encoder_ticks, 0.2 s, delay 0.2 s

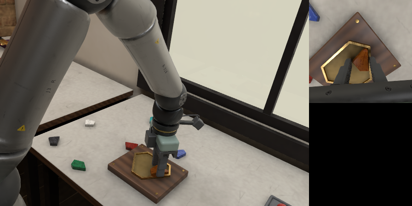R joints 40 19 31 123 -15 41 -143, 435 -95 43, 0 0 -100, -60 -80 0, 36. Torso joints 437. Camera -86 -412 544, 73 51 -45, 62 -78 13
2508,2269,2398,3451,1875,2514,422,36,437

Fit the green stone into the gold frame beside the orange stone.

2507,2230,2407,3459,1907,2537,449,36,437
